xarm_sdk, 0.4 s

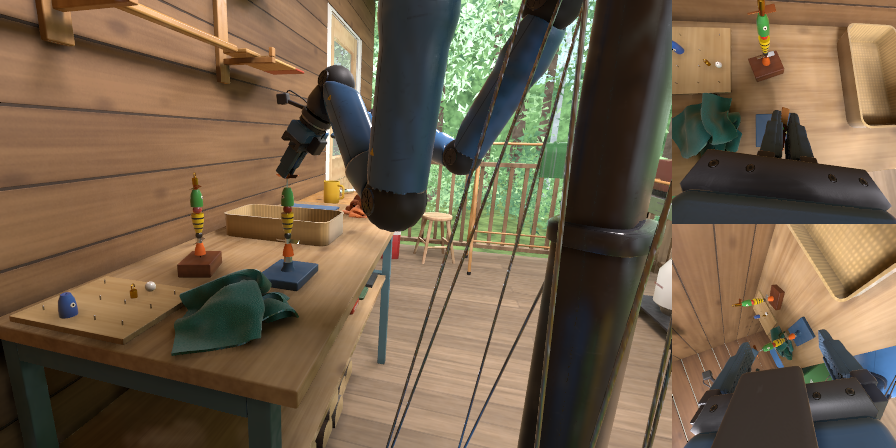R 581 -122 307, 17 77 -62, 0 -63 -78, 94. L 470 163 266, 55 20 -81, 34 -94 0, 11. Base. Camera -250 645 348, 73 -65 -24, -66 -75 2
right.set_servo_cartesian([580.7, -121.5, 307.3, -128.5, -6.4, -7.8])
right.set_gripper_position(850)
left.set_servo_cartesian([470.0, 162.9, 265.6, -179.7, -35.6, 19.4])
left.set_gripper_position(101)
base.move(0.0, 0.0, 0.0)

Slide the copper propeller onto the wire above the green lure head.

right.set_servo_cartesian([580.8, -121.5, 307.3, -128.5, -6.4, -7.8])
left.set_servo_cartesian([470.0, 162.8, 260.2, -179.7, -35.6, 19.4])
left.set_gripper_position(55)
base.move(0.0, 0.2, 0.0)
